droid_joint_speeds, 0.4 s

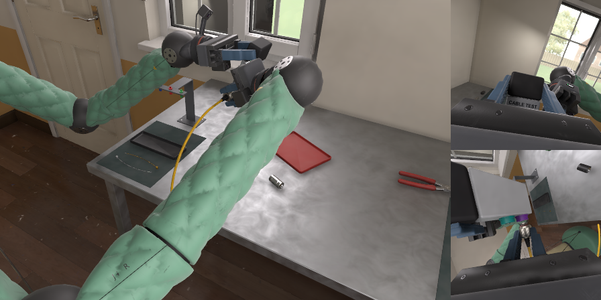R joints 66 21 -51 77 -63 90 18, 844 44 1208, -43 76 -49, 34 -37 -87, 20. L joints 38 23 -24 108 -139 30 5, 911 86 1290, 78 -60 17, -61 -79 7, 60. Torso joints 792. Camera 732 -643 1578, 12 79 -60, 99 -15 0

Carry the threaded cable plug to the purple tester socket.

[0.02, -0.04, -0.01, -0.05, -0.01, 0.00, -0.01, 1.00, 0.00, 0.00, 0.00, 0.00, 0.00, 0.00, 0.00, 0.55, 0.000]
